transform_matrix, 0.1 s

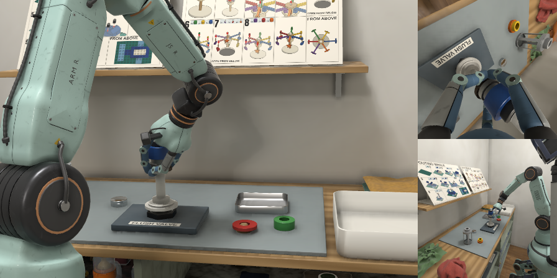R 409 9 147, 18 56 -81, 71 50 50, 32, tips 0 -6 146, 5 3 146, -53 30 147. Base. Camera -663 -463 450, 94 29 -20, 29 -96 -3
matrix: -0.681 0.710 0.181 0.409 0.665 0.496 0.558 0.009 0.307 0.500 -0.810 0.147; gripper: 0.032; thumb: 0.000 -0.006 0.146; index: 0.005 0.003 0.146; middle: -0.053 0.030 0.147
base: 0.000 0.000 0.000

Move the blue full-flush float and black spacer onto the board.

matrix: -0.683 0.705 0.190 0.409 0.666 0.495 0.558 0.007 0.300 0.508 -0.808 0.166; gripper: 0.018; thumb: 0.000 0.020 0.127; index: -0.027 -0.016 0.116; middle: -0.011 0.009 0.138
